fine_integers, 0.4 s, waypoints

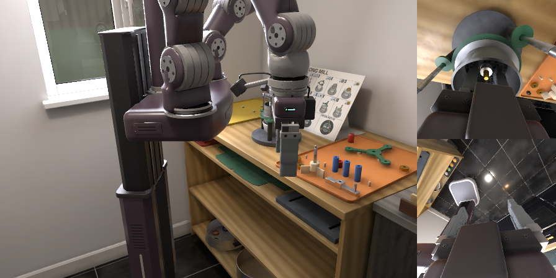R 274 -389 300, 0 0 -100, 0 -100 0, 94. L 316 477 115, -2 -1 -100, 62 -79 0, 37. Base. Camera 213 -991 572, -13 92 -36, 99 12 -5
27397,-38934,29962,-31411,0,30,9400,31565,47654,11487,29650,10251,-340,3697,0,0,0

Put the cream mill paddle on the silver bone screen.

27421,-38906,29965,-31406,0,16,9400,31901,46904,17762,29405,10956,-336,3697,-13,19,1
